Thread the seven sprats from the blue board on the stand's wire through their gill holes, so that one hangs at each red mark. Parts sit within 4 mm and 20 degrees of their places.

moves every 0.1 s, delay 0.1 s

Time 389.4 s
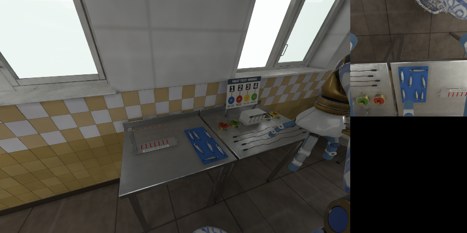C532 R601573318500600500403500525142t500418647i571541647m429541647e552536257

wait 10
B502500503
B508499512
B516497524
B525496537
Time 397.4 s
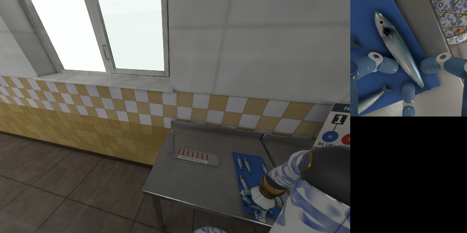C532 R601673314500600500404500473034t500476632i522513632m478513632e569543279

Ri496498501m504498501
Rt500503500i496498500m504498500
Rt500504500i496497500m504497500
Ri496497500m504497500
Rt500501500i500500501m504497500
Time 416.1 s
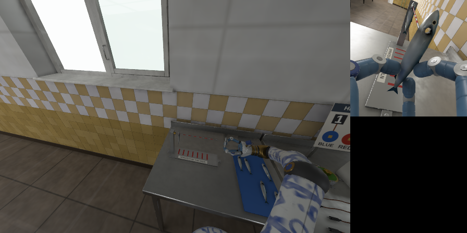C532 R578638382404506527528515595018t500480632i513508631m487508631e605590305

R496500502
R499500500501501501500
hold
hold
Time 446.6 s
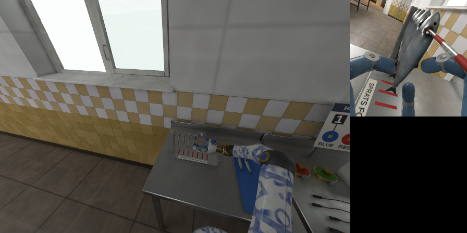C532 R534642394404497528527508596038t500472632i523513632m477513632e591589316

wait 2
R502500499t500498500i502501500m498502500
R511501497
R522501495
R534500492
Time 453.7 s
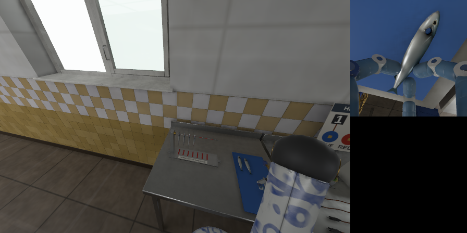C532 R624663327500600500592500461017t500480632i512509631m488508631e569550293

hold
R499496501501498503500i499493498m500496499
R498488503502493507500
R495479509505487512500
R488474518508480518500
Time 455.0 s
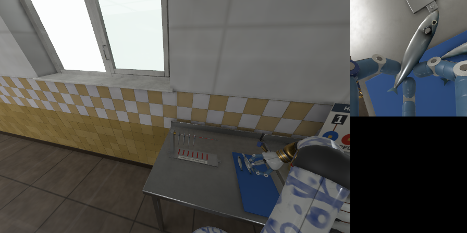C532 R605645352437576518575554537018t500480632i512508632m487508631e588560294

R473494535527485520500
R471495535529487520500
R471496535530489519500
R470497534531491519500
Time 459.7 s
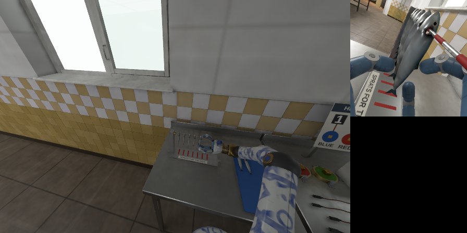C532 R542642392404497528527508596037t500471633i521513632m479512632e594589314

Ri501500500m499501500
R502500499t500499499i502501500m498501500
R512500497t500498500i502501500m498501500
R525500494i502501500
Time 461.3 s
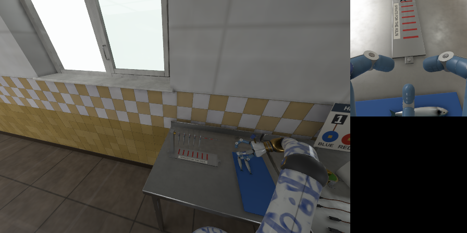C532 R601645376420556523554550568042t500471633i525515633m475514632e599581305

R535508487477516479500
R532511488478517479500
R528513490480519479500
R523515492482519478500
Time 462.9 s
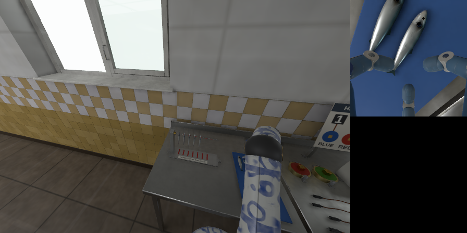C532 R625663366500600500598500478042t500471633i525515633m475514632e570569314

R498522497
R499523498
R500518499
R500513500
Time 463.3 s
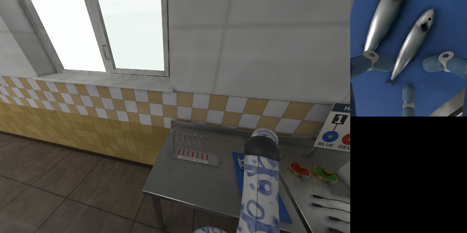C532 R625671365500600500598500478042t500471633i525515633m475514632e571571316

R500509500
R500504500
Rt500506500i496498500m504498500
hold
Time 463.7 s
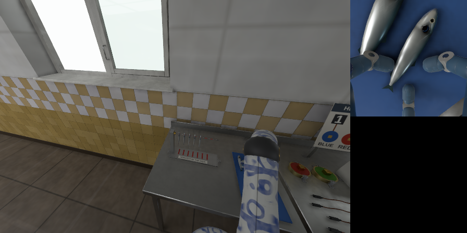C532 R625673365499600500598501478042t500471632i525515632m475514632e571573317

Rt500506500
Rt500504500i496497500m504498500
Rm504498501
Rt500502501i496498501
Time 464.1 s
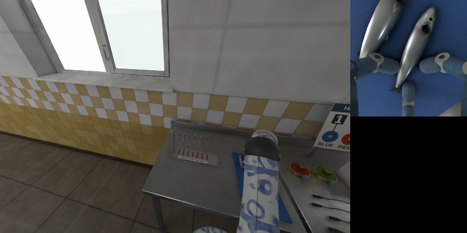C532 R625673365499600500598501478031t500478632i521512632m479512632e572573317

Rt500503501i496498501m504498501
Rt500503500i496498500
Rt500504500i496498500m504497500
Rt500499500i500499500m504497500
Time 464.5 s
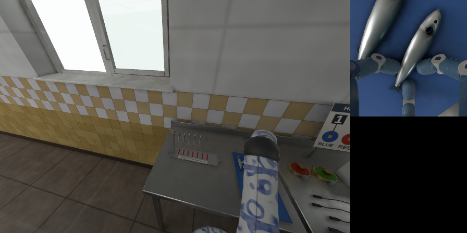C532 R625673365500600500598500478026t500479633i517510633m482511633e571573317

Ri501500500m504497500
Rt500501499i498498499m501499499
Rt500504498i495497497m504498497
Rt500506497i492496496m506497496
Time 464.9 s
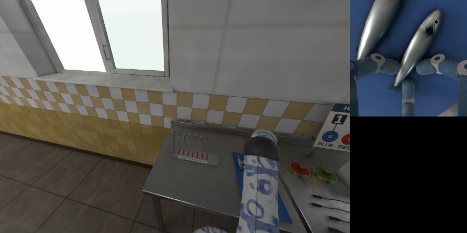C532 R625673365500600500598500478024t500479632i517510632m484509632e571573317

R500500500
R500496500t500505499i495496498m503497499
R500490500
R500483500t500505498i499495498
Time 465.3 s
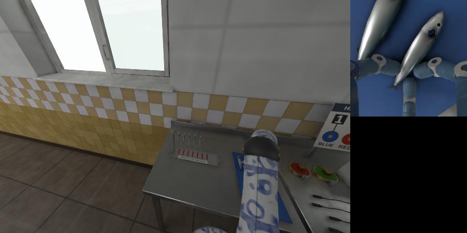C532 R625672365500600500598500478018t500480632i512509631m488509630e571572316

R500479499
R500479499
R500484500i499495498m500496499
hold
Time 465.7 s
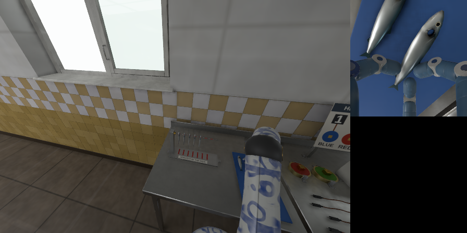C532 R625664365500600500598500478018t500480632i512509631m488509631e570569314

hold
R500500500
hold
R500496500501498502500
R499490500502494506500i499494498
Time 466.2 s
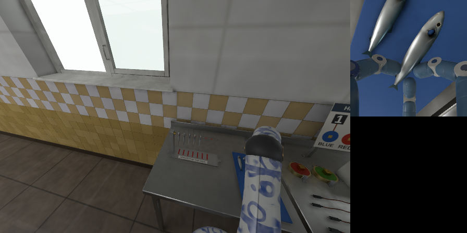C532 R625663365500600500598500478018t500480632i512509631m488509631e570569314

R496483501505488512500
R490477504508482518500
R484475506510479521500i499494498m499496499
R480477508512478522500
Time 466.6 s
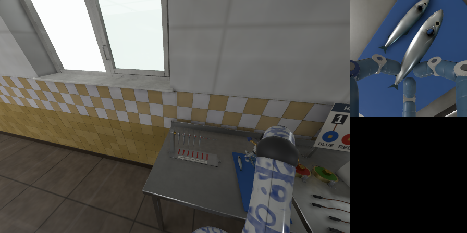C532 R621655367480598506598520499018t500480632i513508631m488509631e576567310

R476480510514478522500
R474483510516479522500
R472486511519480522500
R472488511520481521500t500506497m499495500
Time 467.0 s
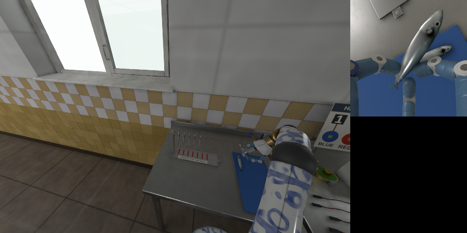C532 R610647371449585514583544534018t500480632i513508631m487508631e586570306

R471490511521482521500
R470492511523484521500
R470493511525486520500
R469494512526487519500
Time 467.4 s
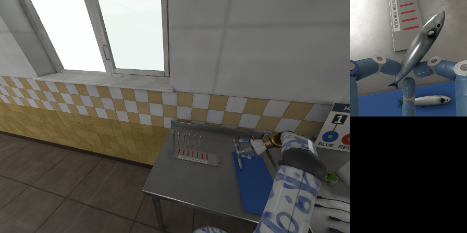C532 R597642376424561522558548566018t500480632i513508631m487508632e593575305

R469495512526489519500
R468497511527491519500
R471498510527493518500
R474499509527495518500
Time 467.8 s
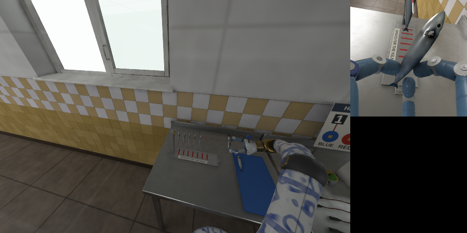C532 R584639381408530527535530589018t500480632i513508631m487508632e599581305

R479501507524497515500
R485501505518498511500
R491501503510499507500
R496501501504500503500e499504504
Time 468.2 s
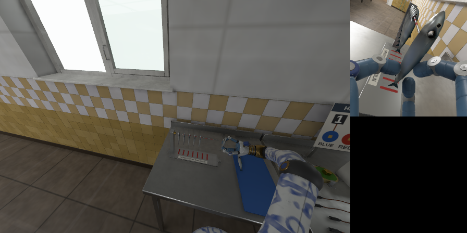C532 R576639384404504527527508596018t500480632i513508631m487508632e603590307

R499500500
hold
hold
R496506501500502500500
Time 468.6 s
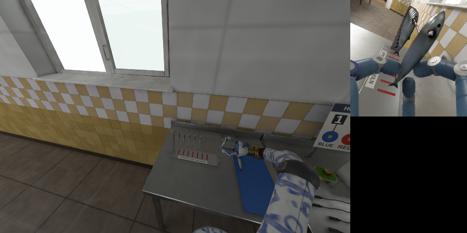C532 R575639384404502528528506596018t500480632i513508631m487508632e603591308

R490511502500503500500
R488509502500503500500
R488504502
R488500502
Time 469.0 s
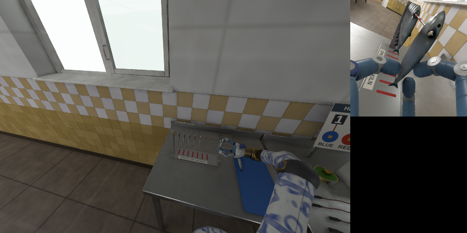C532 R572642385405502531531506595018t500480632i513508631m487508632e603591308

R488499503
R486499504
R482500505
R473500506
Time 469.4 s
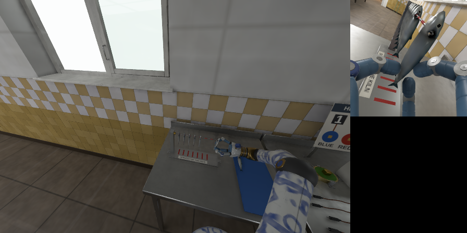C532 R566642386405502531531506595018t500480632i513508631m487508632e601589308

R464500508
R463499509
R468499508
R482500504
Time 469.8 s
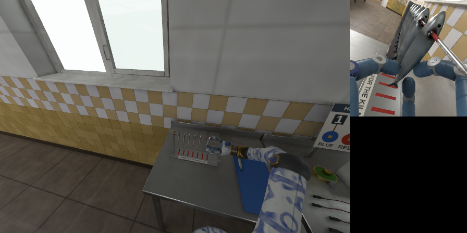C532 R552642390405502531531506595018t500480632i513508631m487508632e597587311

R493500501
hold
hold
hold
Rt500505498i500497499m500497499
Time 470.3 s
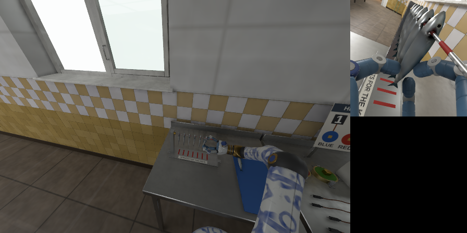C532 R549642390405502531531506595018t500480632i513508631m487508632e595586312

R500500500t500502499i500499499m500499499
Rt500499500i501500500m499500500
Rt500498500i501500500m498500500
Rt500498500i502501500m498501500
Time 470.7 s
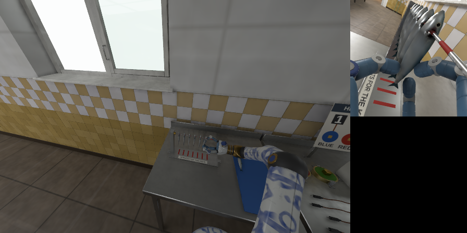C532 R549642390405502531531506595020t500479632i513509631m487508632e595586312

Rt500498500i503501500m497501500
Rt500495500i507503500m493504500
Rt500494500i509504501m492504501
Rt500497500i507503501
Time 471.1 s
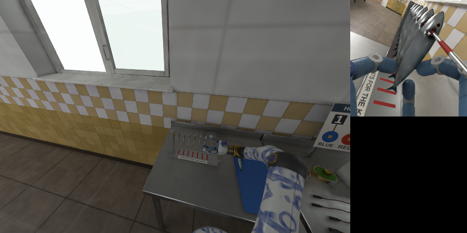C532 R549642390405502531531506595030t500474633i518511631m482511632e595586312

hold
Rt500501500
Rm499501500
R501500500t500499500i502501500m498502500
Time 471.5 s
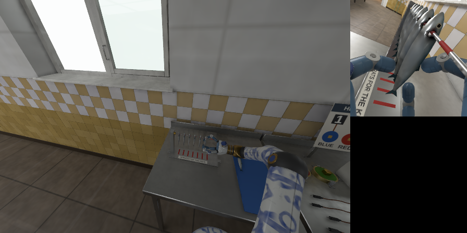C532 R549642390405502531531506595038t500473633i523513632m477513632e595586312

R507500499t500498500
R514500497
R523500494m499500500
R529501492499500500500
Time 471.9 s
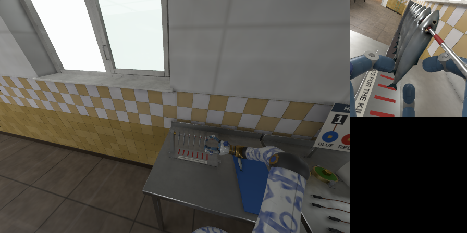C532 R553642390405502531531506595042t500471632i525514632m475515632e596586311

R537501491494500497500
R542500490488501494500
R544498489480502490500
R544499489474504486500
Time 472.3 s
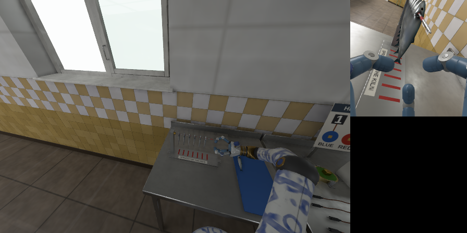C532 R569643386406512531533516593042t500471633i525514632m475514633e600586308

R542499489471506484500
R541500488471508484500
R539501488471510483500
R537503489472512483500
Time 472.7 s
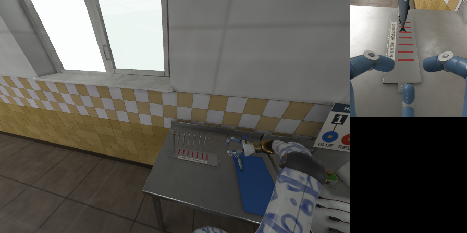C532 R587644381415543528547543577042t500471633i525514632m475514633e597579305

R535505490474514483500
R532508490475515482500
R529510490476517481500
R526512492477519481500e477490508
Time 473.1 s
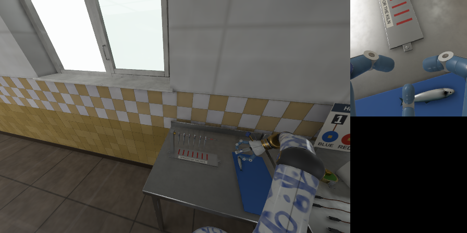C532 R602648376434572522572552547042t500471633i525514632m475514633e592574306

R522514493479520480500
R518516495481521480500
R513517496483522479500
R508518497484522479500
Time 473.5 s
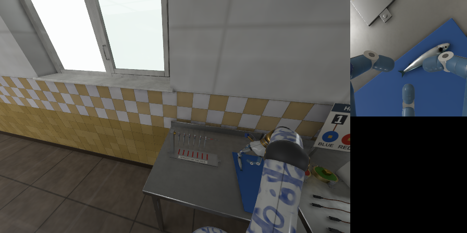C532 R612654373461591513592538509042t500471633i525514632m475514633e583570309

R504516499486522478500
R501515500489522479500
R499512500493517483500
R499509501495511488500
